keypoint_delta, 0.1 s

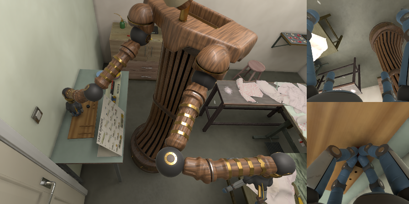R -554 1309 822, 0 100 0, -98 0 20, 6, tips 0 -13 179, 15 0 178, 1 13 179, -14 0 178. L 536 866 191, 0 100 0, -91 0 -42, 195, tips 0 110 179, 110 0 179, 0 -110 179, -110 0 179. Base. Camera 1339, 8 79 60, 100 -10 0

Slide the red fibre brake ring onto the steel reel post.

R500492500494501502507501499t500510494i486500492m499485491r513500492 L500500500500500500500500500 B500500500
